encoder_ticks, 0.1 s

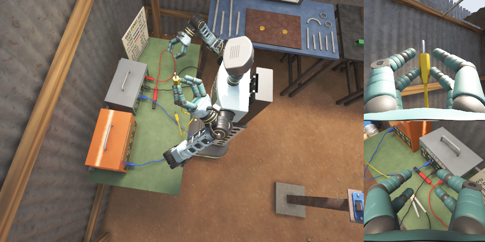R joints 10 39 25 144 86 -97 85, 386 -205 1156, 51 61 -60, 77 -64 0, 40, tips 19 -28 131, 19 28 131, -19 28 131, -19 -28 131. L joints 86 40 8 133 56 -79 125, 297 238 1617, 73 -38 57, -46 -89 -1, 27, tips 19 21 131, 19 -21 131, -19 -14 129, -19 17 131. Torso joints 738. Base. Camera 278 550 2204, 0 -31 -95, -99 -14 5
2164,2495,2331,3683,3030,943,3009,40,19,-28,131,19,28,131,-19,28,131,-19,-28,131,3023,2505,2137,3557,2682,1153,3466,27,19,21,131,19,-21,131,-19,-14,129,-19,17,131,738,0,0,2048

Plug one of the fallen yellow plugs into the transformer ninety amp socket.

2163,2495,2331,3683,3030,943,3010,40,19,-28,131,19,28,131,-19,28,131,-19,-28,131,3015,2510,2152,3557,2693,1147,3459,27,19,21,131,19,-21,131,-19,8,118,-19,-6,120,738,0,0,2048
